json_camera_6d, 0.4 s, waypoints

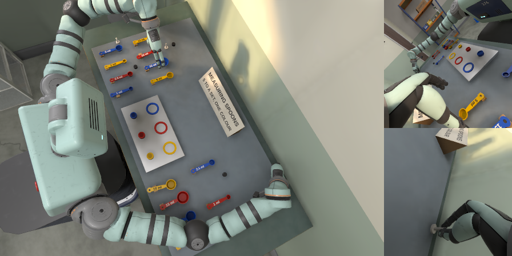R 349 186 867, 43 31 85, 9 -95 30, 0, tips 13 32 105, 14 46 106, 5 37 59. L -145 -289 857, -8 30 95, -42 -88 24, 81, tips 13 10 103, 18 -89 104, 3 -90 105. Base. Camera 898, 8 -29 -95
{"right": {"position": [0.349, 0.186, 0.867], "rotation": [-0.897, 0.049, 0.439, 0.095, -0.949, 0.300], "gripper": 0.000, "thumb": [0.013, 0.032, 0.105], "index": [0.014, 0.046, 0.106], "middle": [0.005, 0.037, 0.059]}, "left": {"position": [-0.145, -0.289, 0.857], "rotation": [-0.903, 0.383, -0.193, -0.422, -0.875, 0.237], "gripper": 0.081, "thumb": [0.013, 0.010, 0.103], "index": [0.018, -0.089, 0.104], "middle": [0.003, -0.090, 0.105]}, "base": [0.000, 0.000, 0.000]}

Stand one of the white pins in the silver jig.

{"right": {"position": [0.335, 0.165, 0.819], "rotation": [-0.901, 0.091, 0.424, 0.045, -0.953, 0.299], "gripper": 0.000, "thumb": [0.014, 0.041, 0.103], "index": [0.015, 0.037, 0.103], "middle": [0.005, 0.037, 0.055]}, "left": {"position": [-0.145, -0.289, 0.857], "rotation": [-0.903, 0.384, -0.193, -0.422, -0.875, 0.237], "gripper": 0.081, "thumb": [0.013, 0.010, 0.103], "index": [0.018, -0.089, 0.104], "middle": [0.003, -0.090, 0.105]}, "base": [0.000, 0.000, 0.000]}
